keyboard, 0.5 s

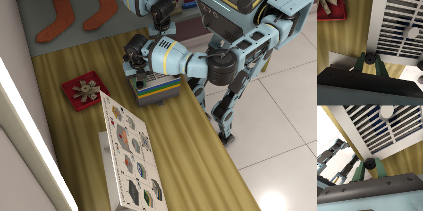R 17 1100 1115, 0 100 0, -100 0 -9, 30. L -74 1101 906, 0 100 -1, 95 0 30, 30. Base. Camera 1240, 0 81 59, 100 0 0

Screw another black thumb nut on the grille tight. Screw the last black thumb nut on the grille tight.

R> e61 x30 L> d1 e61 x30
